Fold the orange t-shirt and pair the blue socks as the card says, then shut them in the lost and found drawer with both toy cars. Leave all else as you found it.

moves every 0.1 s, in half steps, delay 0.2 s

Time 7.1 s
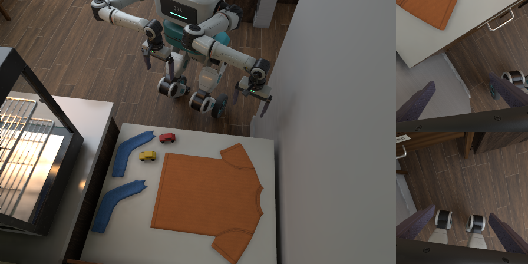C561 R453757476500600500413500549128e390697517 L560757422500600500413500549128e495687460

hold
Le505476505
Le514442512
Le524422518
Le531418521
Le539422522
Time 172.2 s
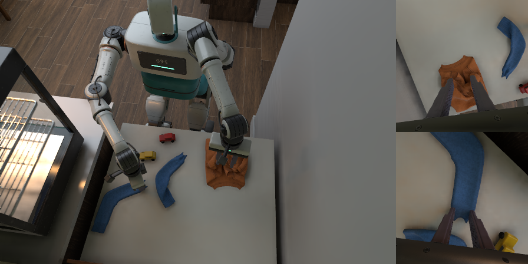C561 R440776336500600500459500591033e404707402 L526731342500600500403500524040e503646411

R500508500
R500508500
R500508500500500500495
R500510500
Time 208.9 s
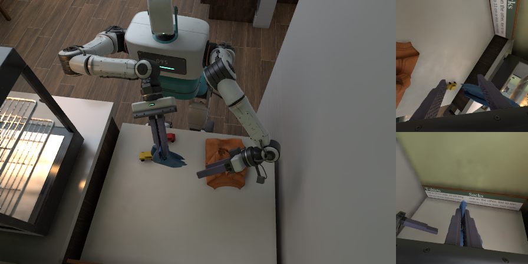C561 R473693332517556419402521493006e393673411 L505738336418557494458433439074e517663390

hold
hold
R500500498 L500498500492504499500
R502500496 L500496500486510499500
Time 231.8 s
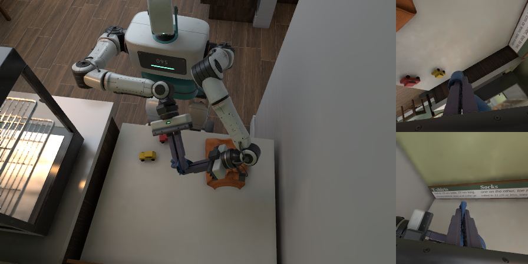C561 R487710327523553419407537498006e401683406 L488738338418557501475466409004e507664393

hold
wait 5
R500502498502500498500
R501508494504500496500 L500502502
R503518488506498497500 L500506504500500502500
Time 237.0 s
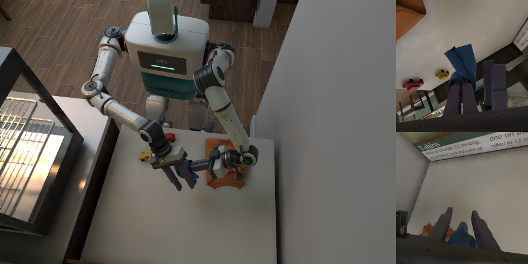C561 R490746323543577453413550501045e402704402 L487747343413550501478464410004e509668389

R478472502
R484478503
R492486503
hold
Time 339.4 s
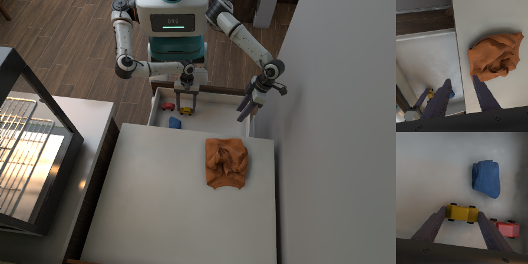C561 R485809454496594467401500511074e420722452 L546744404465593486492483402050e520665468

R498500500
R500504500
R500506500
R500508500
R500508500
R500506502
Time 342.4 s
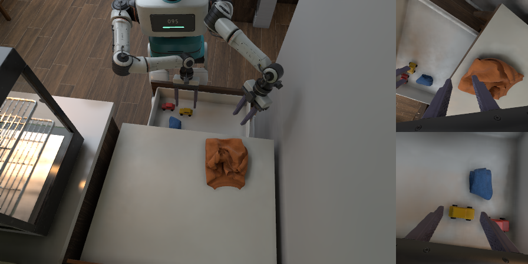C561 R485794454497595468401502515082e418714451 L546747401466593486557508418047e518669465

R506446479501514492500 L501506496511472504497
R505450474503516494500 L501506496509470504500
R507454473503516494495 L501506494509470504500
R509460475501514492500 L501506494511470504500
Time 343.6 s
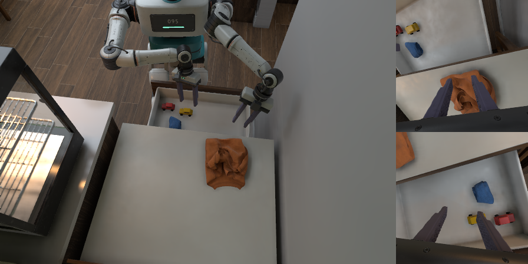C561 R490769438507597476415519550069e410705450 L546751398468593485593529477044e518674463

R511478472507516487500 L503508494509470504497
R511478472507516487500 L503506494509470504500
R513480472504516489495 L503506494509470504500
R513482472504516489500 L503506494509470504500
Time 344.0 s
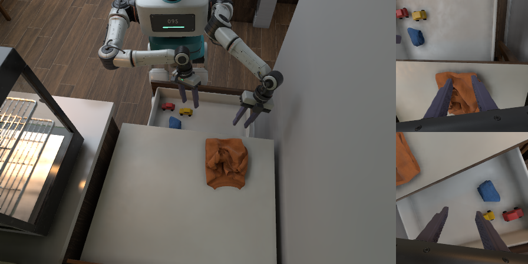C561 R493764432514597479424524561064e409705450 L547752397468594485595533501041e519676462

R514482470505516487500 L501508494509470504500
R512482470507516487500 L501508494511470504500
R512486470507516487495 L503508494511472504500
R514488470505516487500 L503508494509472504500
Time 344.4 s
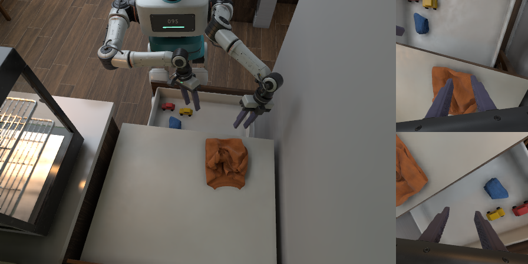C561 R495760427520596481433528569059e408705450 L548754396468594485591534522041e519678461

R514490470504516489500 L501508494509470504500
R514490470506516489500 L501506494509470504500
R514492468507516487496 L503508494509470504497
R512494468505516487500 L503508494509470504500
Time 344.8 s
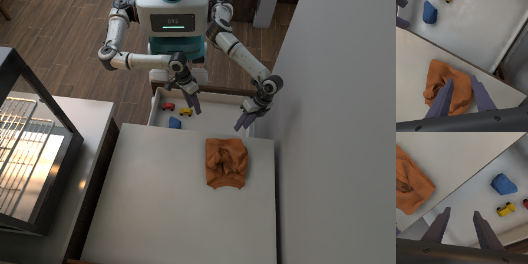C561 R499757419527595483446530579054e409706450 L548755394469594486581534548041e521680460

R512496468504516489497 L501508494509470504500
R514498468506518489500 L503508494509470504500
R514502470508518489500 L503510494509470504500
R514504470508516489500 L501510494509470504500
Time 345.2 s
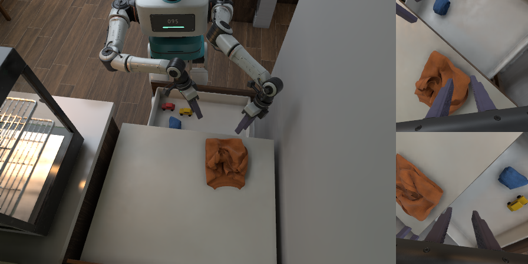C561 R501756413533593483458530586047e410707450 L549757393469594486569533565038e521681459

R514506470508516489496 L501510496509470504500
R512506468508516489500 L503510496509470504500
R512508468508516489500 L503510494509470504500
R514512468508516491500 L503510494509470504500
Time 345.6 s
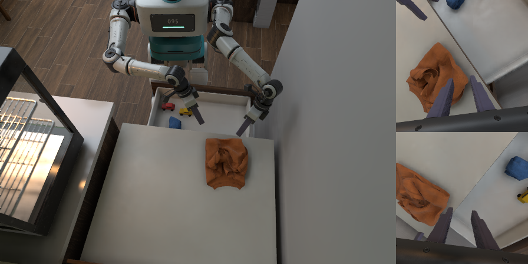C561 R504757406538591485472527592043e412709450 L549759392470594486551529581038e521683459

R515514466506518491496 L503510494509470504500
R515514466506518489500 L503512494509470504500
R513516466508516489500 L501510494509470504497
R513518466508516489500 L501510494509470504500e506502499
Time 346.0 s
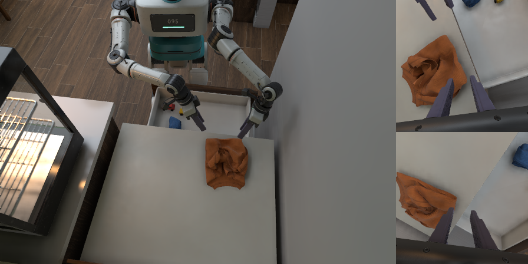C561 R507760399543589485486523596039e417711451 L550761391470594485529524593038e522685458

R514518468508516491497 L501510496509470504500
R511516474505514493500 L500508498507476503500
R508510481503510494500 L500506498506484503500
R504506491 L500504498
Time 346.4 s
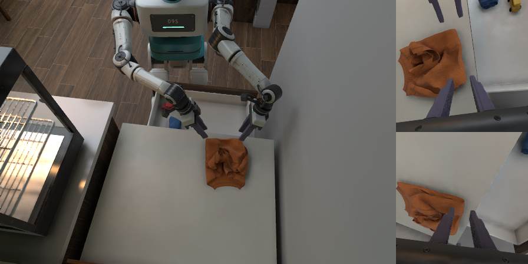C561 R510764391548587486500516599036e423714452 L550764390471594486505517598035e523687457

hold
hold
hold
hold
hold
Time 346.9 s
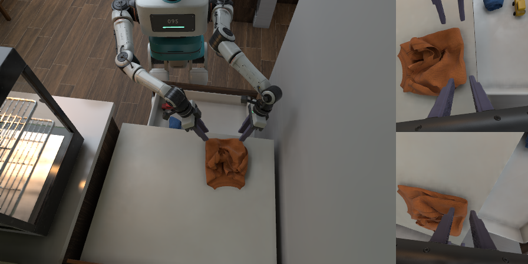C561 R511765390548586485502516599036e424714452 L550764390470594486502516599035e524687457

R504504501 L496504499
R510508500 L492512499
R514516501 L491520496
R514520499 L489522496
R513522498 L489524496
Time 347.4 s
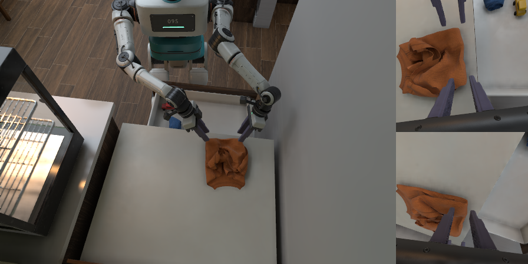C561 R512766390548586485502516599036e425715452 L549766389470594486502516599035e524688457

R511522498 L491526496
R507524497 L493526495
R505524497 L495526495
R505520497 L496522497
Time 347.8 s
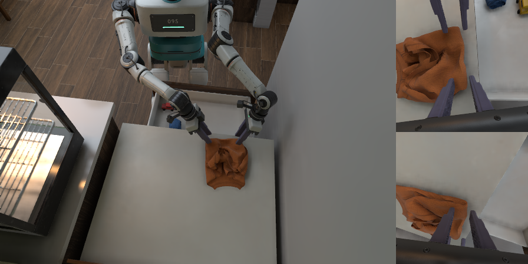C561 R515771390548586485502516599036e429716453 L547771389470594486502516599035e523691457

R504514499 L500514500
L500506500
R500502500
hold
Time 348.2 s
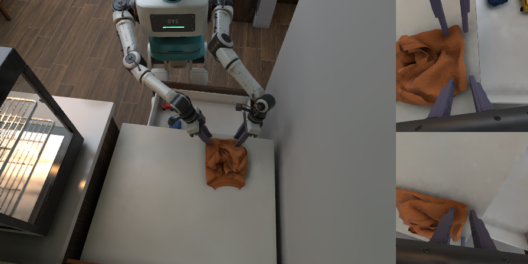C561 R516775390548586485502516599036e431718454 L546775388470594486502516599035e523693456

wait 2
R500502498 L500502500
L498504500
R502502500
R502504500 L498504500
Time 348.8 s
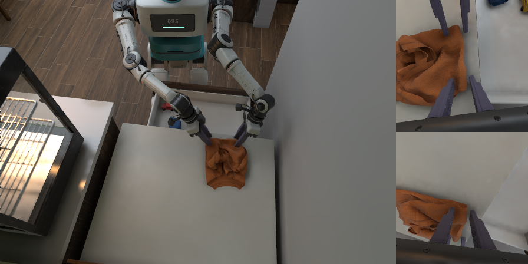C561 R515775389548586485502516599036e431718454 L546775388470594486502516599035e523693456

L500504500
R502504500500500500495 L500504500500500500496
L500504500
R502504498 L498506500
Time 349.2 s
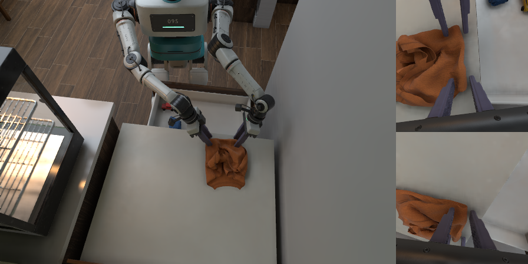C561 R516776389548586485502516599036e432718454 L546776388470594486502516599035e523694456

hold
hold
R502504500
L498506500
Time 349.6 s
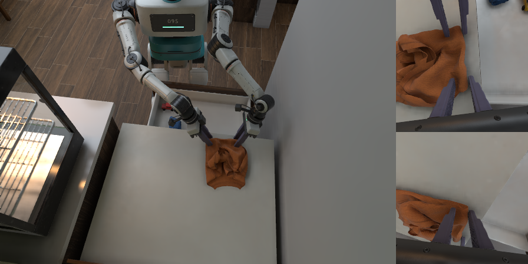C561 R516776389549586485502516599031e432718454 L546776388471594485502516599031e522694456

hold
R500506500
hold
L498508500
hold
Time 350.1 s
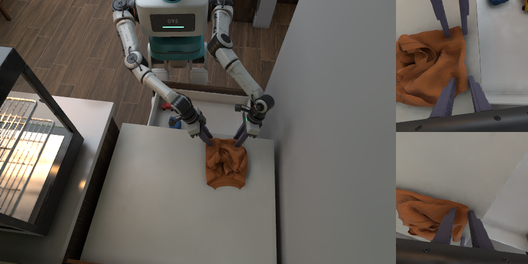C561 R516776389549586485502516599031e433718455 L546776388471594485502516599031e522694456

R500504500502500500500
R502506500
hold
R500504500
hold
R500506500
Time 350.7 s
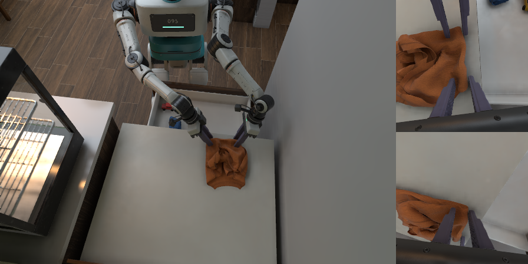C561 R517776389549586485502516599031e433718455 L546776388471594485502516599031e522694456

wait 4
L498510502
hold
L500508500
R500508498
hold
R500506500
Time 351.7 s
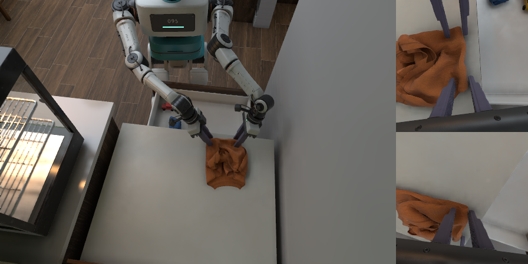C561 R517776389549586485502516599031e433718455 L546776388471594485502517599031e522694456

L498510500
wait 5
R500508500
hold
hold
hold
hold
R500506500
hold
hold
L498510502
R500508500
hold
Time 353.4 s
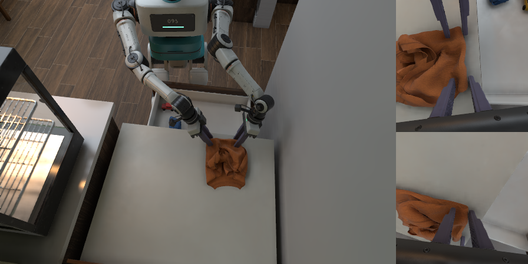C561 R517776389549586485502516599031e434718455 L546776388471594485502517599031e522694456

hold
hold
R500506500
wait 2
R500508500502500500495 L498508500502500500494
R500508498
R500506498502500500490 L498510498502500500490
R498506498
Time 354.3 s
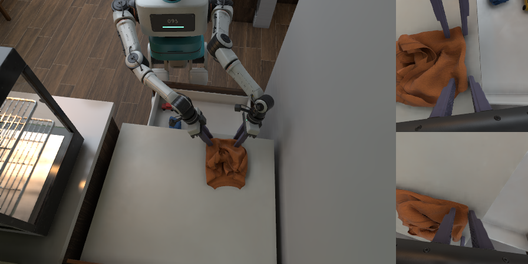C561 R517776389549586485502516599031e434718455 L546776388471594485502517599030e522694456

R498508498500500502494 L500510500502500500494
L500510498
R499508496502500500491 L500510498502500500491
L500510498
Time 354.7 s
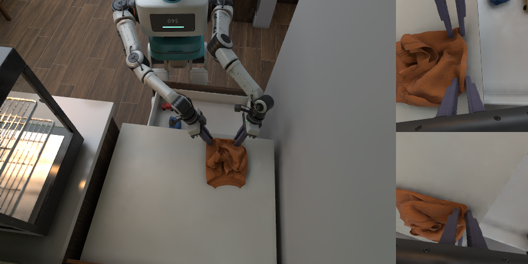C561 R517776389548586485502516599017e434718455 L545776387471594485502517599017e523694456

R499510496 L498512498502500500495
R497510495 L498510498502500500495
R497510495 L498510498
R497510495
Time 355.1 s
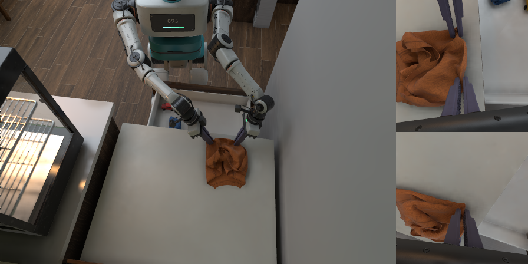C561 R517776388549586485502516599008e436717455 L546776386471594485502517599007e523694456

R497510495 L498510498
hold
hold
hold
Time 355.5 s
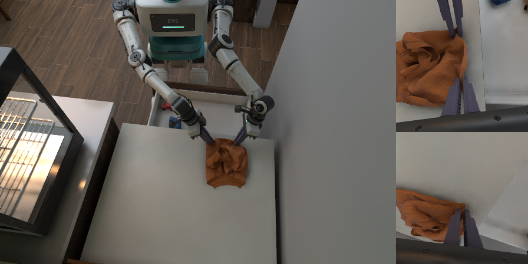C561 R517776388549586486502516599008e437717456 L546776386471594485502516599007e524695456

hold
hold
L500508498
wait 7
R496508497 L500508500
R496502497 L500502500
R496494497500502502500 L500492500
R496482497 L500482500
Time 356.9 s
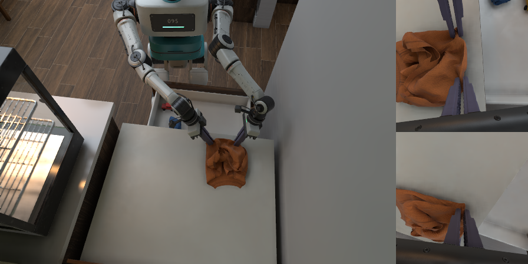C561 R517776388549586486502516599008e437717456 L546776386471594485502516599007e524695456

R498470498500502502500 L502472500502500500500
R499466496500502502495 L502466500
R500468498 L502466500
R498476500 L500474500500502500500
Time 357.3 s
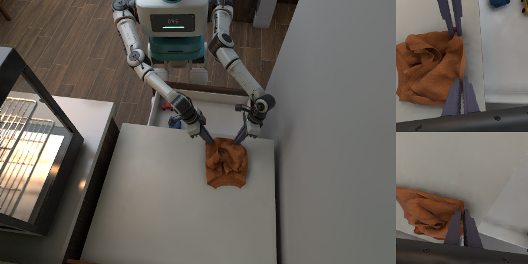C561 R516771387548587485503516599007e436714455 L546771386470594486502515599006e524692456

R500482498 L500484500
R500492498 L502492500
hold
hold
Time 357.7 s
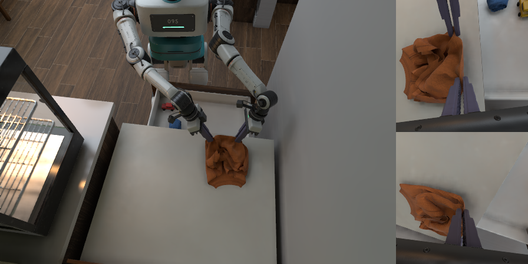C561 R516766387547587484503516599005e436712455 L546767386470595486503515599006e524690457

R500500500
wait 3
L500500500
hold
hold
Le506492501
Le510486502
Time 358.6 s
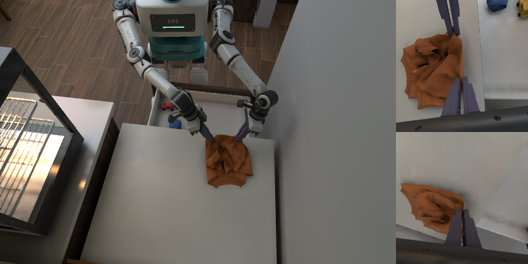C561 R516766387547587485503516599005e437711455 L546766386470594486503515599006e524690457

L500498500e512484502
R500492500 L500490500e507484503
R500480502 L500478500
R500464502 L500468502
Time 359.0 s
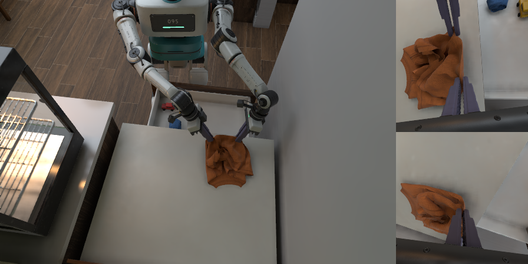C561 R516766387547587485503516599005e437711455 L546765386470594486503515599006e526687457

R500456502 L500458502
R499452506502502500500 L499452504
R499452508 L497452506500502500500
R499452508500500498500 L497454506
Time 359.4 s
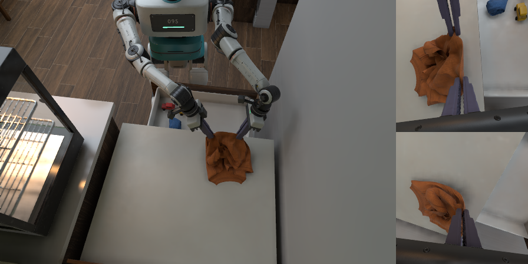C561 R516757387547587485504515599005e436707455 L546757387470594486503515599006e526683458

R500454508 L499454506
R500454508 L499454506
R500452510 L499454508
R499452514502502500500 L498452512502502500500
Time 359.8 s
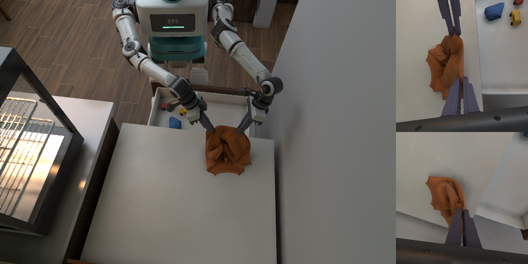C561 R516748389548586485504515599005e434703454 L546748388470595486503515599006e525679460

R499452518 L497450516
R498452520 L499452518
R498452522 L500454520502502500500
R499458524502500498500 L500458522
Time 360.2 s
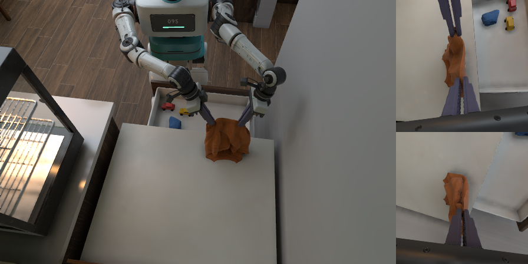C561 R516736393547587485505515599005e432697454 L545736391470595487504515599006e524673463

R499464526 L499462524
R499472528502502500500 L499470528502502500500
R500478533502502500500 L498476532e490470519
R501480537504502501500 L501480537504502499500e488468522
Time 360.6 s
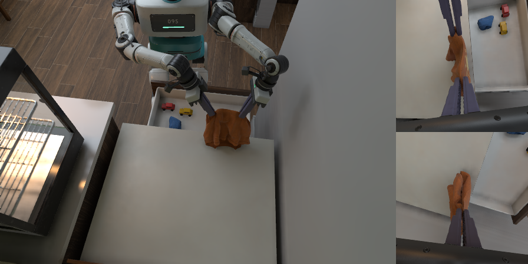C561 R515728398548587486505514599005e429694454 L545728395470595488505514599006e523669465

R500482541 L500482541
R499486547504500499500 L499486547504502501500
R499490551504502499500 L501488549504502501500
R502492545 L500490543
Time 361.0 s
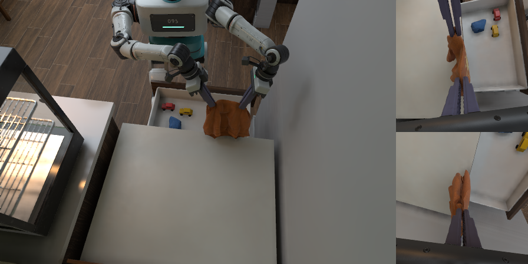C561 R516724406547587486506512599005e425692453 L545724404470595490506512599006e519663469

R502496533502500500500 L500496533e488482518
R499500516 L501500518e498486512
hold
L500500500
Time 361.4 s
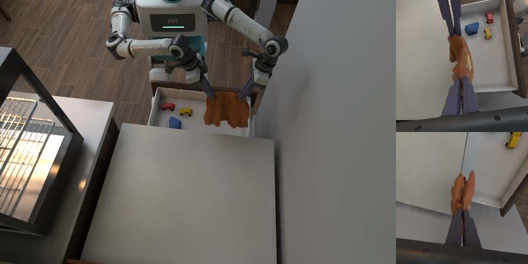C561 R516723415548587487507510599005e421693452 L545722412470595491507511599006e515658473

R502500500
hold
hold
hold
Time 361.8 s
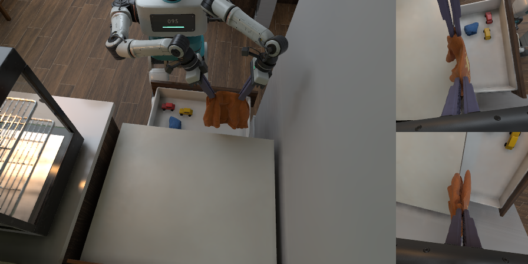C561 R516723415548587488507510599005e420693452 L545722412470595492507511599006e515658474

hold
hold
hold
hold
